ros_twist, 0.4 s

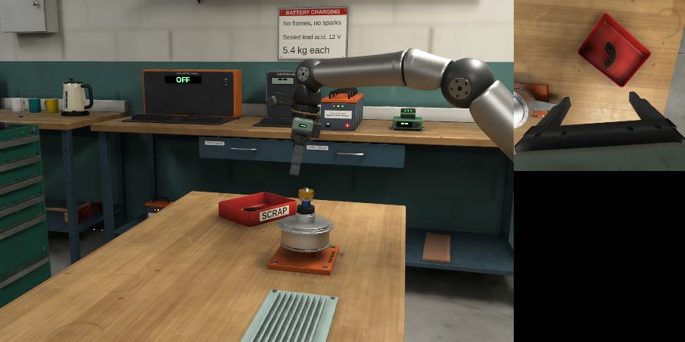R 672 -176 149, 15 3 -99, 17 -99 0, 110. Camera 418 1104 406, 26 -94 -21, -96 -27 0

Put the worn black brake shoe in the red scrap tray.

finished: true
